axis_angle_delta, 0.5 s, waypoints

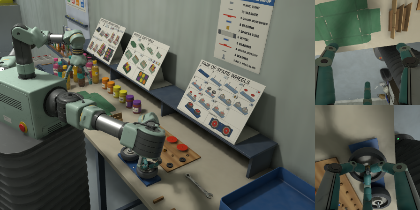R 261 -435 44, 0 0 -100, -41 91 0, 14, tips 0 -15 132, 13 7 132, -13 7 132. L 478 191 250, 0 0 -100, 0 -100 0, 142, tips 0 82 147, 71 -41 147, -71 -41 147. Base. Camera -640 -1026 923, 76 46 -46, 54 -84 4

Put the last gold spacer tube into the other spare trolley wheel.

right position: 0.0 0.0 1.3; gripper: 1.8; thumb: 0.0 -0.2 0.0; index: 0.2 0.2 0.0; middle: -0.2 0.2 0.0
left position: 0.0 0.0 0.0
base: 0.0 0.0 0.0
